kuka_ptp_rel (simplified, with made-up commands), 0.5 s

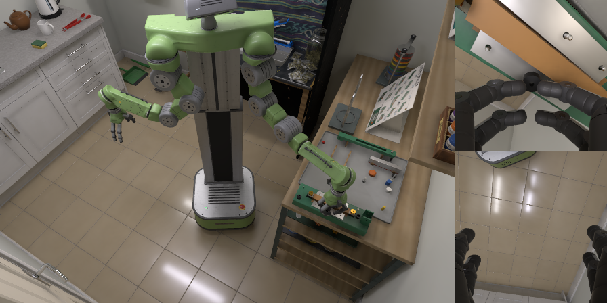R joints 101 -34 69 80 114 155 32, 22 -514 143, 0 0 -100, 95 -31 0, 126, tips 18 -74 147, 18 74 147, -18 74 147, -18 -74 147. L joints 38 13 50 30 38 -106 -90, 514 513 75, 12 0 -99, -8 100 0, 10, tips 18 13 131, 18 -13 131, -18 -12 130, -18 12 130. Torso joints 787. Base. Camera 1136 77 1341, -62 -2 -79, 2 100 -4

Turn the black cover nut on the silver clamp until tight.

R: PTP_REL {A1 0.07, A2 0.03, A3 -0.01, A4 -0.03, A5 0.03, A6 -0.01, A7 -0.05}
L: PTP_REL {A1 -1.31, A2 -0.63, A3 5.42, A4 -7.39, A5 -8.75, A6 3.00, A7 63.38}
L: GRIP(9.4)
